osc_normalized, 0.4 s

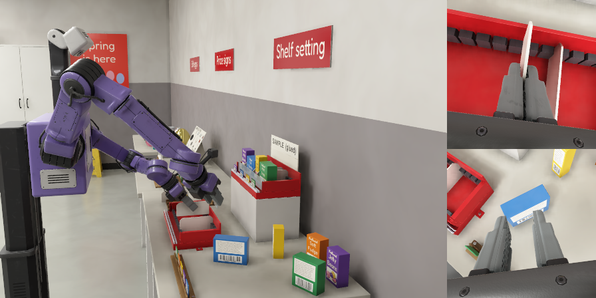R 520 -349 247, 50 50 -71, 70 -71 0, 28. L 514 19 107, 66 0 -75, 0 -100 0, 6. Base. Camera 258 -1559 628, 23 96 -18, 97 -23 0

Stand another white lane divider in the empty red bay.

[0.000, 0.000, 0.000, 0.000, 0.000, 0.000, 0.41, 0.000, -0.005, -0.008, 0.000, 0.000, 0.000, 1.00, 0.000, 0.000, 0.000]
